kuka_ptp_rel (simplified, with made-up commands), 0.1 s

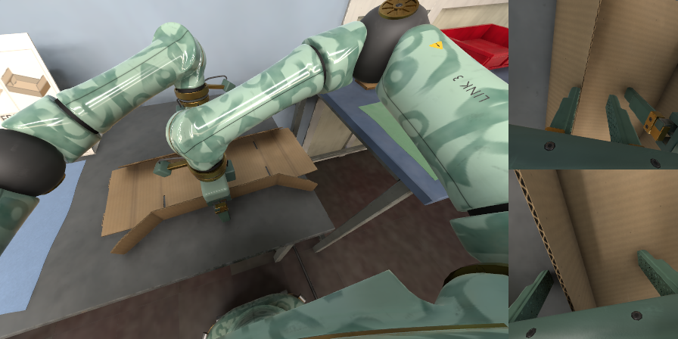R joints 121 11 -107 110 119 -85 30, 444 5 14, 2 1 -100, 100 4 2, 109. L joints 102 4 -76 67 134 -131 22, 579 3 63, -16 0 -99, -99 -4 16, 35. Torso joints 140. Base. Head -17 54. Camera 230 -21 399, 56 -17 -81, -29 -96 0

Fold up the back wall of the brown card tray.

R: PTP_REL {A1 0.03, A2 -0.02, A3 0.00, A4 0.05, A5 -0.01, A6 0.01, A7 0.07}
R: GRIP(109.8)
L: PTP_REL {A1 -0.47, A2 0.42, A3 -0.23, A4 0.95, A5 -0.11, A6 0.29, A7 0.32}
L: GRIP(36.9)
